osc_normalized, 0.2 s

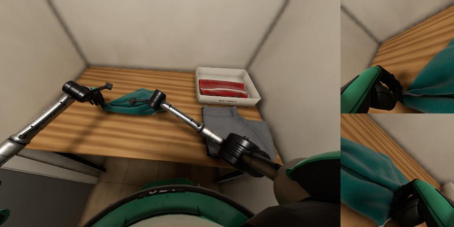R 540 15 16, 8 0 -100, 100 -5 8, 16, tips 15 35 123, 21 65 125, 4 66 125, -13 63 122, -28 65 109. L 569 308 55, 6 3 -100, -94 -32 -7, 0, tips 15 -46 122, 21 -58 126, 5 -55 125, -13 -50 121, -28 -52 109. Base. Head -7 49. Camera 113 -9 527, 59 -8 -81, -12 -99 1

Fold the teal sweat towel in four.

[0.000, 0.000, 0.000, 0.000, 0.000, 0.000, 0.97, 0.006, 0.068, -0.023, -0.001, -0.028, -0.008, 0.000, -0.018, -0.004, 0.000, 0.000, 0.000, 0.000, 0.000, 0.000, 0.000, 0.000, 0.000, 0.000, 0.000, 0.000, 1.00, 0.000, 0.000, 0.000, 0.000, 0.000, 0.000, 0.000, 0.000, 0.000, 0.000, 0.000, 0.000, 0.000, 0.000, 0.000, 0.000, 0.000, 0.000, 0.000, 0.000]
